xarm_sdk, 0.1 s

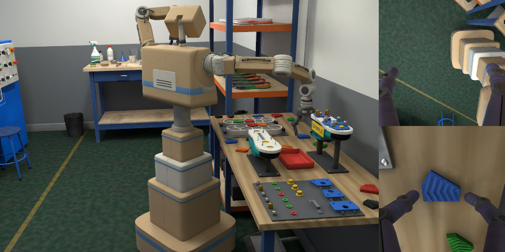R 355 -577 28, 0 0 -100, 71 -70 0, 67, tips 0 -42 146, 0 41 146. L 286 371 385, 0 0 -100, 0 -100 0, 126, tips 0 75 146, 0 -74 147. Base. Camera -1323 -1494 649, 65 70 -30, 73 -68 -2
right.set_servo_cartesian([355.4, -576.9, 28.1, 180.0, -0.2, 45.6])
right.set_gripper_position(449)
right.move_thumb(0.0, -41.8, 145.8)
right.move_index(0.0, 41.4, 146.4)
left.set_servo_cartesian([286.2, 371.1, 385.1, -180.0, 0.1, 0.0])
left.set_gripper_position(850)
left.move_thumb(0.0, 74.5, 146.0)
left.move_index(0.0, -74.0, 146.5)
base.move(0.0, 0.0, 0.0)

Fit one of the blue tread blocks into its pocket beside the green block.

right.set_servo_cartesian([355.3, -576.8, 19.1, 180.1, -0.1, 46.0])
right.set_gripper_position(389)
right.move_thumb(0.0, -36.9, 145.8)
right.move_index(0.0, 36.5, 146.4)
left.set_servo_cartesian([286.3, 370.9, 385.1, -180.0, 0.2, 0.0])
